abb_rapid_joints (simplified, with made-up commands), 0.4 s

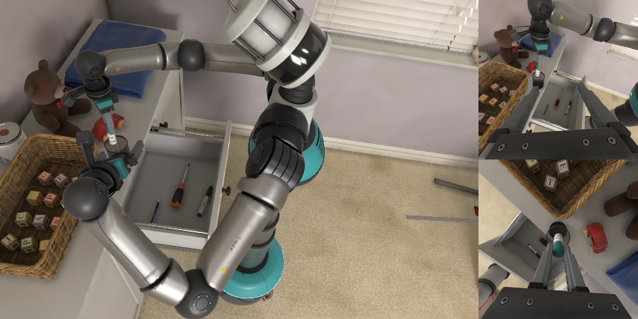R joints 81 3 -69 53 -110 101 0, 512 7 431, 0 -1 -100, 73 -68 1, 21. L joints 27 59 4 113 -65 87 -17, 366 185 585, 22 -82 -52, -86 -41 29, 80. Torso joints 365. Camera 58 597 1199, 5 -61 -79, -97 -22 10
T_ROB_R: MoveAbsJ [80.8,2.7,-69.1,53.1,-110.3,100.6,-0.1], v10, fine, tool0;
T_ROB_R: g_MoveTo 20.6;
T_ROB_L: MoveAbsJ [26.9,59.1,4.3,112.9,-64.7,86.6,-17.1], v10, fine, tool0;
T_ROB_L: g_MoveTo 80.0;
Set_torso [364.7];

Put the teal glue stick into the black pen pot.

T_ROB_R: MoveAbsJ [75.3,2.6,-72.0,51.3,-112.6,94.1,-1.3], v200, fine, tool0;
T_ROB_R: g_MoveTo 17.9;
